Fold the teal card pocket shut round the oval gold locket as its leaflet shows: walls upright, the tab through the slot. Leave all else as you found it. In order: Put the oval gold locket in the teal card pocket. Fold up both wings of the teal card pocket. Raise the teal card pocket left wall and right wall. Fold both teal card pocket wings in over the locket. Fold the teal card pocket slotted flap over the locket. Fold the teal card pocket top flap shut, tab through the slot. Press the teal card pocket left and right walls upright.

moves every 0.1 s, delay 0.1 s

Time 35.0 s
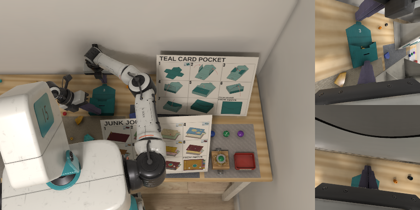C564 R432834445500599514600500500000e484745387 L430828400557582502582443500000e337762348

hold
R500500499502500500500
R500500497504500500500
R500499496
R500498496
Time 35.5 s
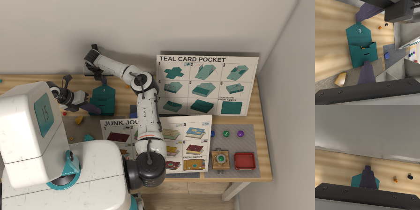C564 R432834444500598517600500500000e487744387 L430828400557582502582443500000e337762348

R500498496499499500500
R500499496498499500500
R500500495497500500500
R500500495495500500500
R500501496495500500500
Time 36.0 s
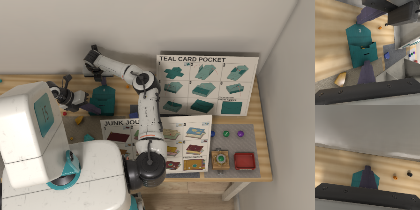C564 R432833441500599513600500501000e487743387 L430828400557582502582443500000e337762348

R500501498496500500500
R500501499497500500500
R500501501499500500528
R500501503499500500500
R500501506498500500500
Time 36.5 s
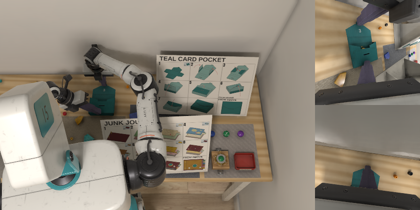C564 R432833441500600509600500501000e485744387 L430828400557582502582443500000e337762348

R500502508496500500500
R500504507495500500500
R500506504
R499507502
R500505501
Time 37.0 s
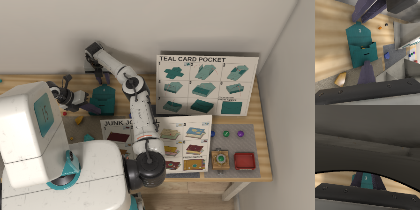C564 R432835443500600503600500501028e478748385 L430828400557582502582443500000e337762348

hold
hold
R500499505507500500500
R500496509514500500500
R501497507517501500500
R500499503515500500500
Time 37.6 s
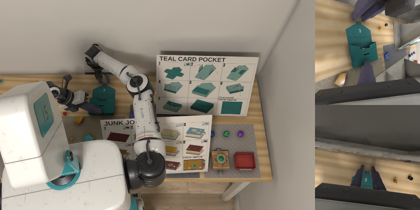C564 R432834445500599517600500500028e487743387 L430828400557582502582443500000e337763348

R499501500509500501500
hold
hold
R500500501499500500472
hold
